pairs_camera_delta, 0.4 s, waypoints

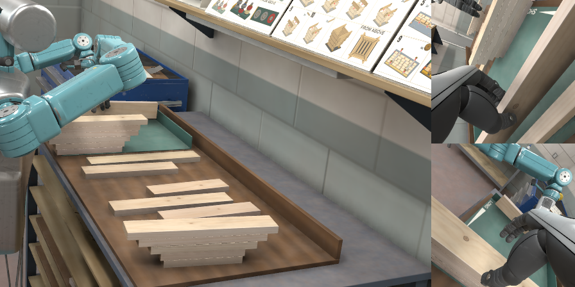R -377 -118 1994, -10 95 31, -42 -32 85, 68, tips 15 5 124, 21 88 126, 5 89 126. L -387 -131 2281, 23 88 42, -42 -30 85, 12, tips 15 -30 124, 21 -57 125, 4 -58 125. Base. Camera 696, 10 -95 -31

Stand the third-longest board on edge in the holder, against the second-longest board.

R: position x=-1 y=+0 z=+1 rotation rx=-0.1 ry=-0.1 rz=-0.1 grip=-1 thumb thumb_x=+0 thumb_y=+0 thumb_z=+0 index index_x=+0 index_y=+0 index_z=+0 middle middle_x=+0 middle_y=+0 middle_z=+0 | L: position x=+0 y=+3 z=+5 rotation rx=+0.4 ry=-0.1 rz=+0.2 grip=-12 thumb thumb_x=+1 thumb_y=-15 thumb_z=-5 index index_x=-1 index_y=+10 index_z=-4 middle middle_x=+1 middle_y=+5 middle_z=-2 | base forward=-1 left=+0 turn_left=+0.0
